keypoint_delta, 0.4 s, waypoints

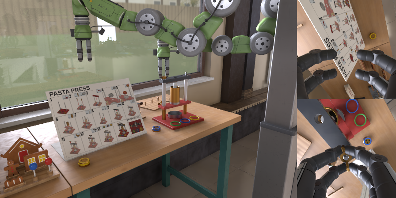R 76 234 1248, 1 100 -1, 0 -1 -100, 0, tips 18 -11 147, 18 4 145, -18 10 147, -18 -5 146. L -271 126 1009, -1 100 -2, 24 -1 -97, 29, tips 19 23 131, 18 -23 131, -18 -23 131, -18 23 130. Base. Camera 509, -1 28 96, 100 2 0

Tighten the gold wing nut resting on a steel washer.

R501499499502500505500500496t501524486i500476484m500466480r500525485 L501499499500501497498501505i500500500m500501500r500500500 B501500500
